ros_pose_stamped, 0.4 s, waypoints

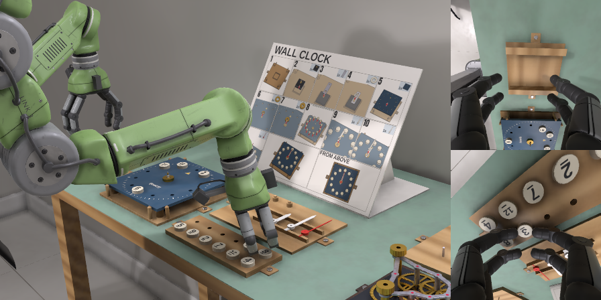R 411 -283 9, 16 -10 -98, 53 85 0, 20, tips 18 -19 130, 18 17 131, -18 15 130, -18 -15 130. L 426 305 94, 0 0 -100, 100 0 0, 80, tips 18 48 147, 18 -48 147, -18 -48 146, -18 48 146. Base. Camera -297 -1075 588, 59 73 -35, 76 -64 -6
right_pose: {position: {x: 0.4113, y: -0.2828, z: 0.0087}, orientation: {x: 0.277, y: 0.956, z: -0.027, w: 0.092}}
right_gripper: {position: 0.0196}
right_thumb: {thumb_x: 0.0184, thumb_y: -0.0186, thumb_z: 0.1304}
right_index: {index_x: 0.0184, index_y: 0.0170, index_z: 0.1307}
right_middle: {middle_x: -0.0184, middle_y: 0.0151, middle_z: 0.1300}
right_ring: {ring_x: -0.0184, ring_y: -0.0148, ring_z: 0.1302}
left_pose: {position: {x: 0.4257, y: 0.3049, z: 0.0938}, orientation: {x: -0.706, y: -0.708, z: 0.000, w: 0.001}}
left_gripper: {position: 0.0797}
left_thumb: {thumb_x: 0.0184, thumb_y: 0.0477, thumb_z: 0.1465}
left_index: {index_x: 0.0184, index_y: -0.0480, index_z: 0.1467}
left_middle: {middle_x: -0.0184, middle_y: -0.0479, middle_z: 0.1464}
left_ring: {ring_x: -0.0184, ring_y: 0.0478, ring_z: 0.1465}
base: {forward: 0.0000, left: 0.0000, turn_left: 0.000}

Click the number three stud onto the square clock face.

right_pose: {position: {x: 0.4122, y: -0.2765, z: 0.0417}, orientation: {x: 0.277, y: 0.956, z: -0.027, w: 0.092}}
right_gripper: {position: 0.0030}
right_thumb: {thumb_x: 0.0184, thumb_y: -0.0130, thumb_z: 0.1283}
right_index: {index_x: 0.0184, index_y: 0.0088, index_z: 0.1273}
right_middle: {middle_x: -0.0184, middle_y: 0.0079, middle_z: 0.1276}
right_ring: {ring_x: -0.0184, ring_y: -0.0073, ring_z: 0.1276}
left_pose: {position: {x: 0.4256, y: 0.3049, z: 0.0938}, orientation: {x: -0.706, y: -0.708, z: 0.001, w: 0.001}}
left_gripper: {position: 0.0801}
left_thumb: {thumb_x: 0.0184, thumb_y: 0.0478, thumb_z: 0.1465}
left_index: {index_x: 0.0184, index_y: -0.0483, index_z: 0.1467}
left_middle: {middle_x: -0.0184, middle_y: -0.0475, middle_z: 0.1464}
left_ring: {ring_x: -0.0184, ring_y: 0.0479, ring_z: 0.1464}
base: {forward: 0.0001, left: -0.0001, turn_left: 0.000}
